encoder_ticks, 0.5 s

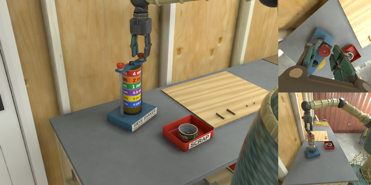R joints 120 18 55 69 -54 -80 -93, 909 -86 308, 0 0 -100, -76 -65 0, 42. Torso joints 638. Camera -89 432 718, 78 -40 -48, -46 -89 0
3416,2255,2669,2829,1433,1135,993,42,638

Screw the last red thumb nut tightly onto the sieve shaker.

3382,2277,2738,2833,1372,1105,497,43,639
